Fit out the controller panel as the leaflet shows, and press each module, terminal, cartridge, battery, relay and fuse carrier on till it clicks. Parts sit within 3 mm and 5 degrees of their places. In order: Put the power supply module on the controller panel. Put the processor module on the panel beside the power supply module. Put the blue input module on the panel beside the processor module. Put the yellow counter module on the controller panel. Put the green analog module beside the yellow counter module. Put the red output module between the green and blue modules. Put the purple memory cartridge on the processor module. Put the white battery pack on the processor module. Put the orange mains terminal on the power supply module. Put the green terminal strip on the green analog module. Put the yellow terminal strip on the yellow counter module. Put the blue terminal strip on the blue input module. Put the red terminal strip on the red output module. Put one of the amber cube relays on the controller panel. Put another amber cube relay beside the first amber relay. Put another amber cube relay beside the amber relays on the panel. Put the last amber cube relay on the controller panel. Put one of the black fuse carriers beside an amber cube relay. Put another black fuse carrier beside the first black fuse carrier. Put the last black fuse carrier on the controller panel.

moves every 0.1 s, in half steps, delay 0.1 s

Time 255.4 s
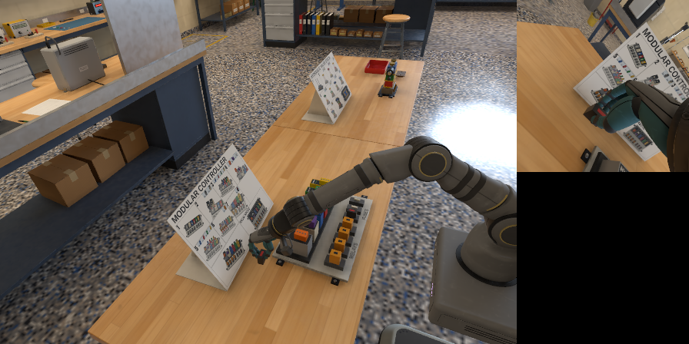C536 R488687406499600500408500540011t513527604i518551605m503551605e586607401

R571462621500554500500
R577468618500554500500
R583472617502554499500e540466508
R588478614502554499500
R594482609502554499500
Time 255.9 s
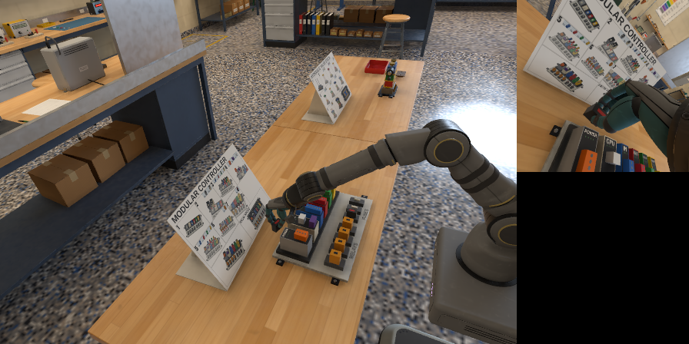C536 R500680427499600500426499567011t513527604i519551605m503551605e593601402

R601488603500554500500
R605492599500554500500
R609498594500554500500
R615504587502554499500
R618508581502554499500
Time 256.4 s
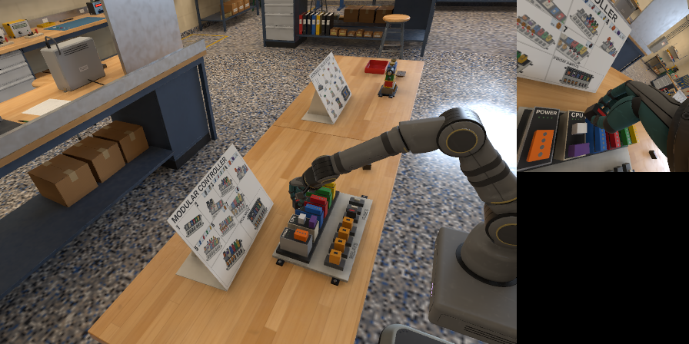C536 R521678449499600500458499591011t513527604i519551605m503551605e601594402

R622514575502554499500
R624518571500554500500
R626524566500554500500
R628532560499554498500
R626540552499554498500
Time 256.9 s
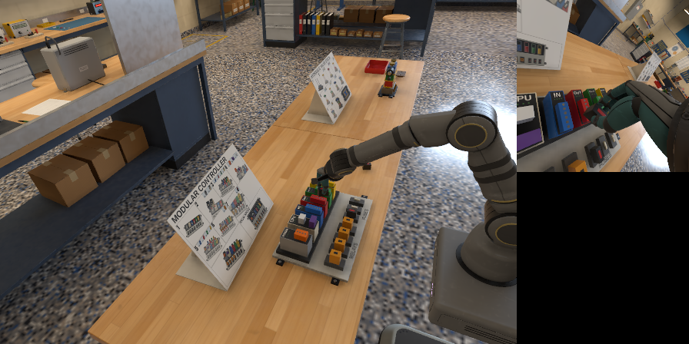C536 R544681463499600501492499600011t513527604i519551605m503551605e606592403

R625550546499554498500
R619562538502554499500e495510521
R609578532502552499500
R586588523502546499500
R555592515500536500500
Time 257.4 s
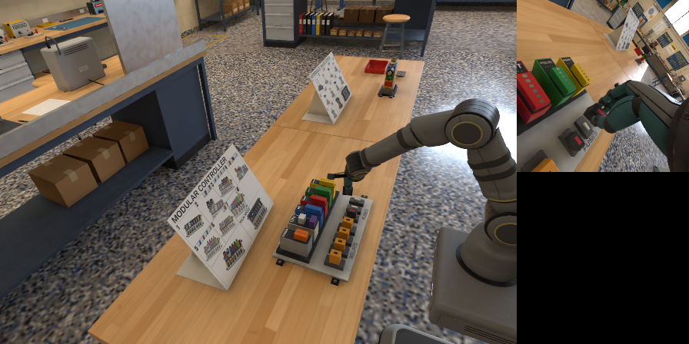C536 R567693472500600502528499596011t513527604i519551605m503551605e604594406

R530576509500526500500
R513550504
R505524502
hold
hold
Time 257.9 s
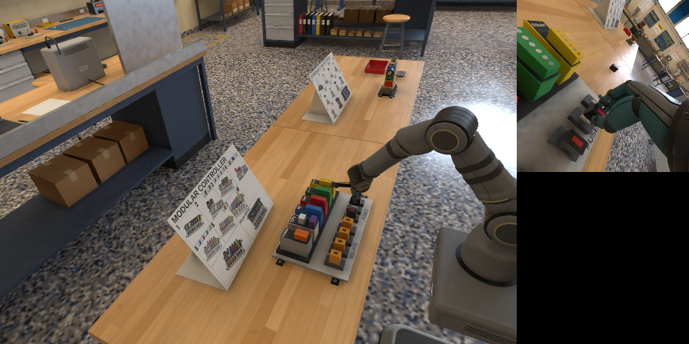C536 R572704473500600502541498591011t513527604i519551605m503551605e599599409

hold
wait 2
R498508501502502499500
R496516500504502498500
R496524500
R496526500504502498500
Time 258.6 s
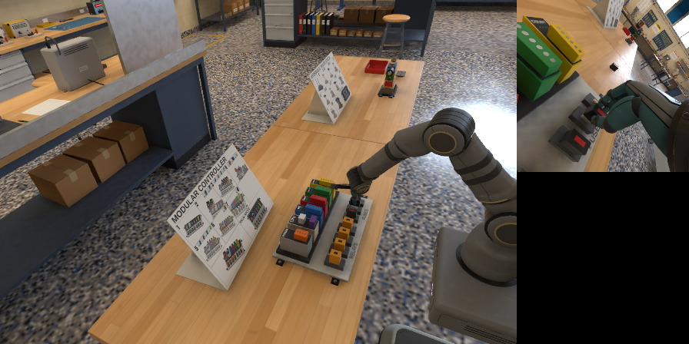C536 R572706473501600503542497591011t513527604i519551605m503551605e597600409

R498528501
R500526500
R500528500
R500528500
R500526500
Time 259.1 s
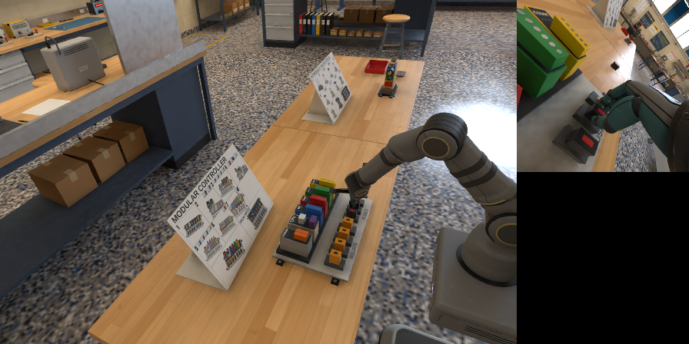C536 R572709473501600504542496590011t512528604i519551605m503551605e595602410

hold
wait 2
R500506500
R500498500t503518493i499487495m501493497
R500498500t501506498i499496498m500497499
Rt500499500i500501500m500501500
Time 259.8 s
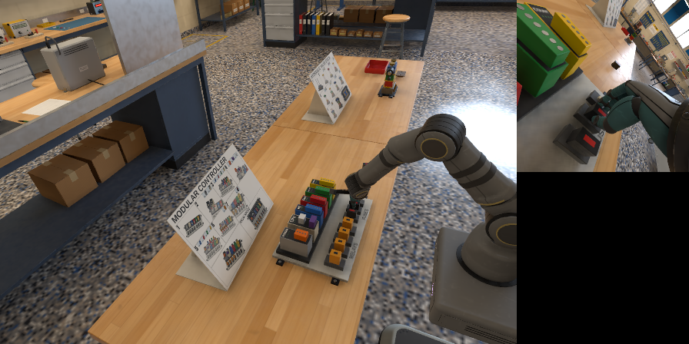C536 R572710473501600504543496590012t512527603i519551605m503551605e594603410

Ri500501500
Rt500499500i500502500m500502500
Rt500498500i500502500m500502500
R501494502t500497500i500503500m500503500
R502472508499498498500t500493500i500507500m500507500
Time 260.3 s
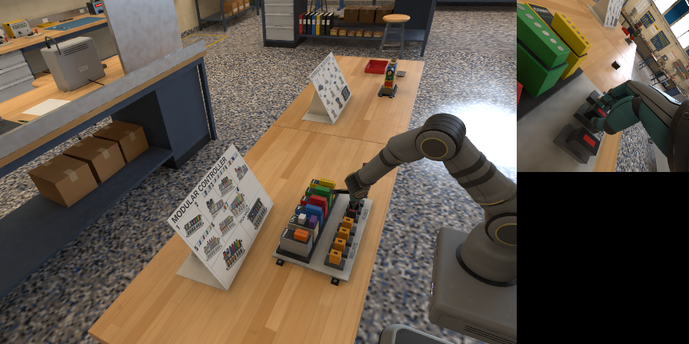C536 R572710473501600504542496590018t512524604i518555605m503555605e594603410

R508446520499496498500
R524438555498490501500t500495500
R542444591498486501500t501498500i499502500
R557460624498482501500t501499501
R563472639498480501500
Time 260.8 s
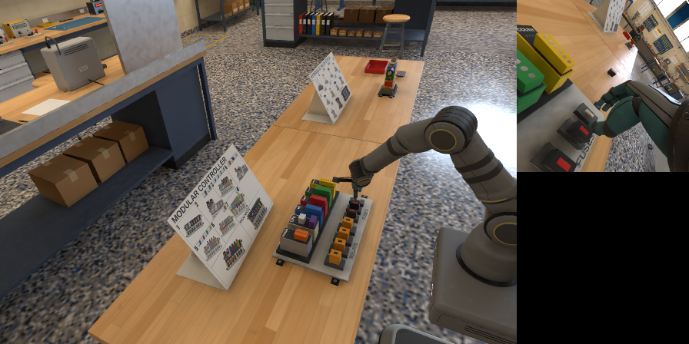C536 R576701484501600503537497593031t513518604i518561605m503561605e601599413

R567482643498478501500
R568488645498478501500
R568494645500478500500e558538587
R566498646500478500500
R566504646500480500500
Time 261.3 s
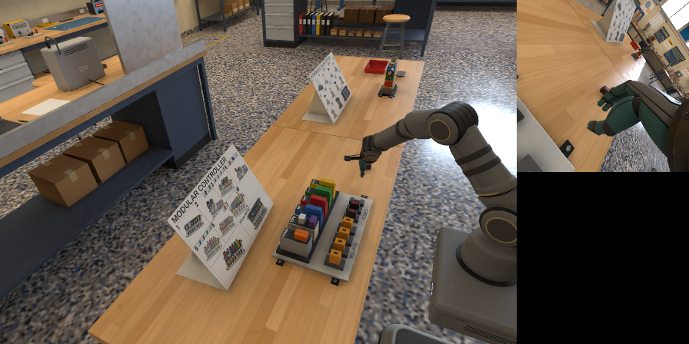C536 R587698509501600501525499597031t513518605i518561605m503561605e607603424

R566508646498480501500
R564514642498480501500
R562522633499480503500
R550538605501484502500
R536550574501488502500
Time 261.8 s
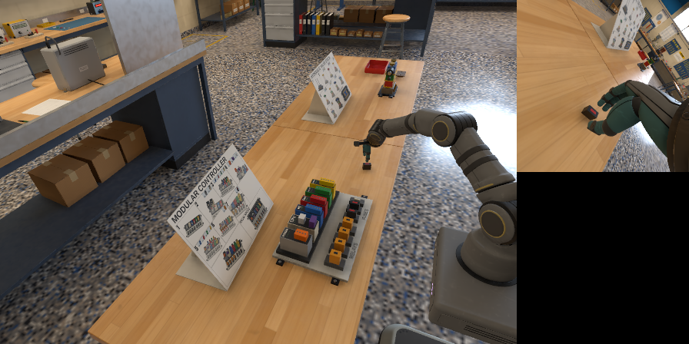C536 R600701538501600499510500599031t513518605i518561605m503561605e623622445

R519544542
hold
hold
R500504500
hold
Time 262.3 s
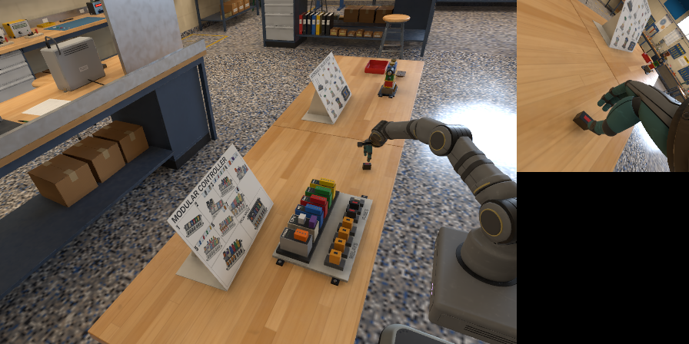C536 R602707544500600500507500600031t513518605i518561605m503561605e625630448

hold
R501524497
R503546496501502502500
R503560496
R501554497t500503500i500498500m500498500
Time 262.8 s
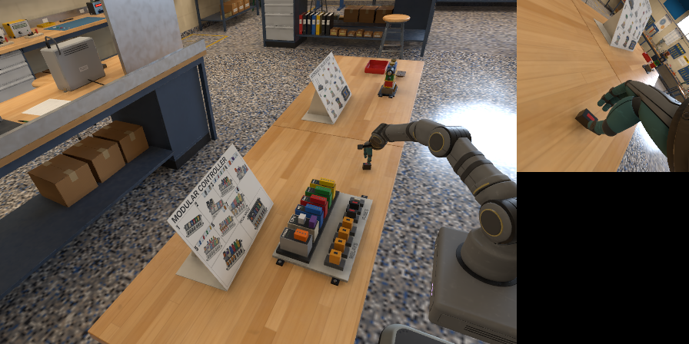C536 R603712543500600500508500600031t513518605i518561605m503561605e624633448

R499538498t500509500i500493500m500492500
R499524498t500511500i500489500m500489500
Rt500504499i500498500m500499500
Rt501512496i500493498m500497499
Rt502521492i500488495m501494497
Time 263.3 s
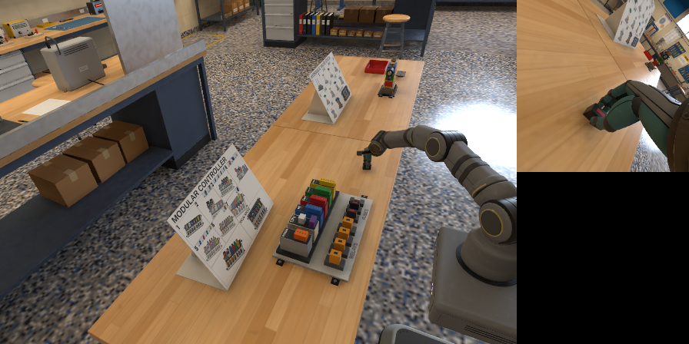C536 R603717543500600500508500600015t513527604i518554605m503555605e624636449

Rt502524490i499484494m501491497
hold
Rm500492497
hold
hold
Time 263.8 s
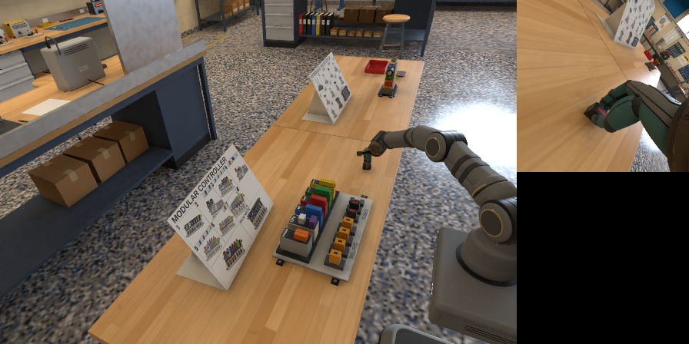C536 R603717543500600500508500600011t513529603i517553604m504553605e624636449

R500502500
R499502498
hold
hold
hold
hold
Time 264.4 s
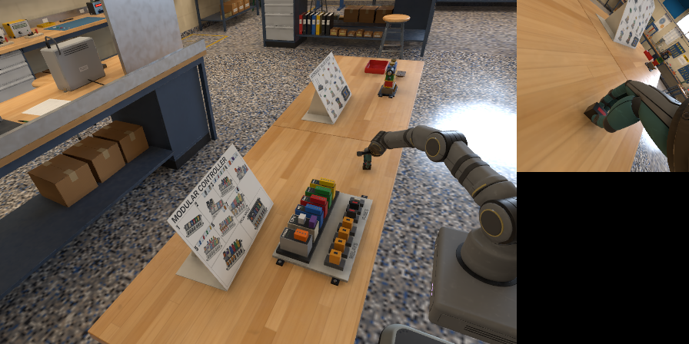C536 R603717543500600501508499600011t513529603i517553604m503553605e624636449

hold
R499498498
R497476495500502500500
R494450488500506500500
R481428463500510500500
R467424432500514500500
R455434404500516500500e453384439
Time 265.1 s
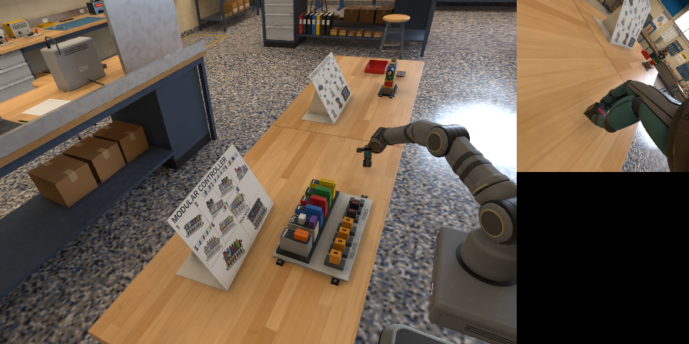C536 R600709538499600501512499599011t513529603i516553605m503553605e621626446

R450448386500520500500e445392427
R448460378500520500500e439406421
R446470373502520499500e436420416
R445476371502520499500
R442484370501520497500
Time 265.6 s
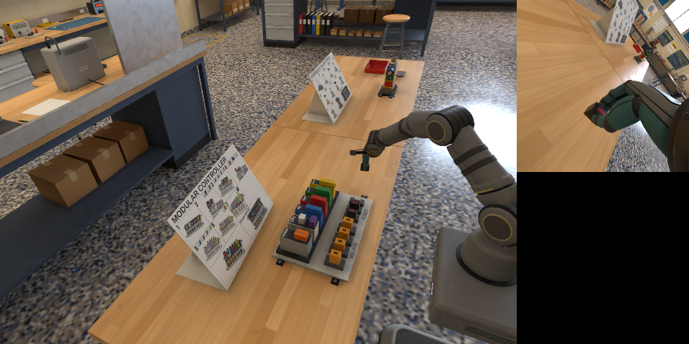C536 R592702518499600502523498597011t513529603i516553605m503553605e612610434

R442488370499520498500
R440494371499520498500
R442498375500520500500
R447506383502518499500
R459518407502514499500
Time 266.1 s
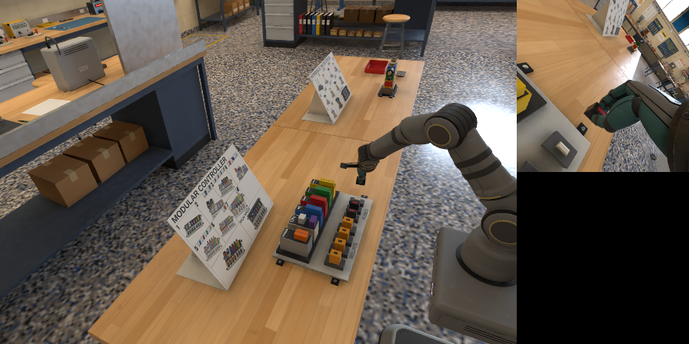C536 R580700492500600503537497593011t513529603i516553605m503553605e602600415

R471530434499510498500
R483528464
hold
hold
R499502498
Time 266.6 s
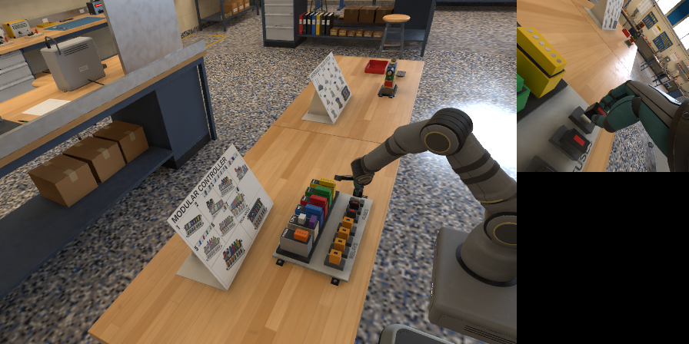C536 R577704483500600503541497591011t513529603i516553605m503553605e598601412

hold
hold
R500510500503500501500
R500520500503498501500
R500526500503498501500t501521491i501484494m500491496
R501528502
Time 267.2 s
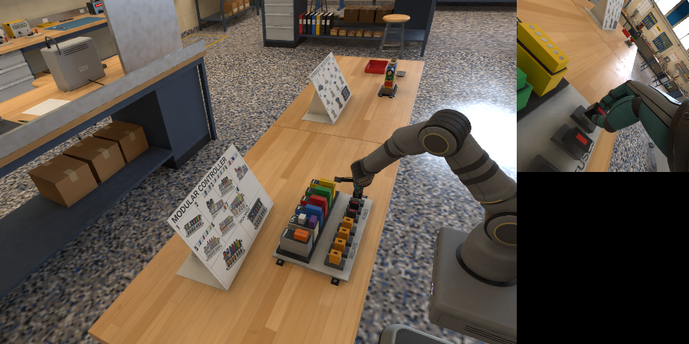C536 R577706483500600504540497591011t513529603i517553605m503553605e597601412

R501528502e488516508
R501526502e489516510
R499528498i498486495e488516508
R497532499e486518507
R497532499t503523490m501493498
